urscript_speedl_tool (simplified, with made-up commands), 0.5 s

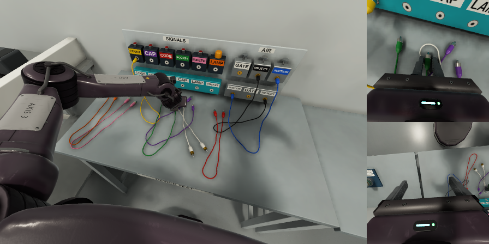R 442 203 112, 0 100 0, -97 0 24, 110. L -35 564 563, 6 77 64, 100 0 -9, 23. Base. Head 14 52. Camera 584, 0 79 61, 100 0 0

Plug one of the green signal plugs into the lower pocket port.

right: speedl(in_tool([0.000, 0.000, 0.000, 0.00, 0.00, 0.00]), a=5)
right: rq_move(0)
left: speedl(in_tool([0.000, 0.000, 0.000, 0.00, 0.00, 0.00]), a=5)
left: rq_move(255)
set_base([0.000, 0.000, 0.000])
set_head([0.00, 0.00])
